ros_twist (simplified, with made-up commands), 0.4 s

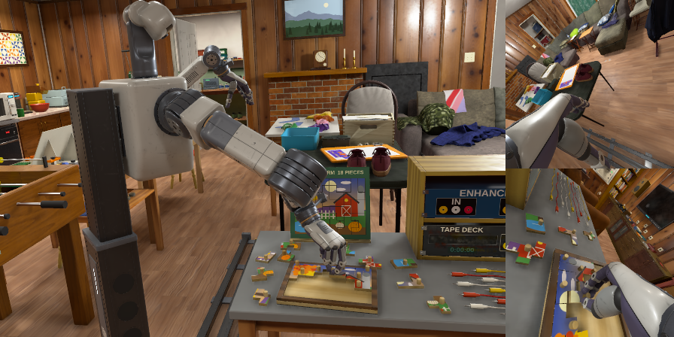R 366 -417 44, -2 -5 -100, 20 -98 4, 3, tips 15 37 124, 24 55 126, 6 56 125, -10 41 59, -22 40 54. L 551 296 446, 0 0 -100, -100 0 0, 96, tips 15 12 123, 21 -106 124, 4 -106 125, -13 -107 122, -28 -104 102. Base. Camera -388 -1172 611, 54 80 -25, 82 -57 -6

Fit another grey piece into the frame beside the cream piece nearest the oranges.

right_twist: {linear: {x: 0.004, y: 0.002, z: -0.019}, angular: {x: 0.00, y: 0.01, z: 0.00}}
right_gripper: {position: 0.000}
right_thumb: {thumb_x: 0.000, thumb_y: 0.000, thumb_z: 0.000}
right_index: {index_x: 0.000, index_y: 0.000, index_z: 0.000}
right_middle: {middle_x: 0.000, middle_y: 0.000, middle_z: 0.000}
right_ring: {ring_x: 0.000, ring_y: 0.000, ring_z: 0.000}
right_little: {little_x: 0.000, little_y: 0.000, little_z: 0.000}
left_twist: {linear: {x: 0.000, y: 0.000, z: 0.000}, angular: {x: 0.00, y: 0.00, z: 0.00}}
left_gripper: {position: 0.096}
left_thumb: {thumb_x: 0.000, thumb_y: 0.000, thumb_z: 0.000}
left_index: {index_x: 0.000, index_y: 0.000, index_z: 0.000}
left_middle: {middle_x: 0.000, middle_y: 0.000, middle_z: 0.000}
left_ring: {ring_x: 0.000, ring_y: 0.000, ring_z: 0.000}
left_little: {little_x: 0.000, little_y: 0.000, little_z: 0.000}
cmd_vel: {linear: {x: 0.000, y: 0.000}, angular: {z: 0.000}}
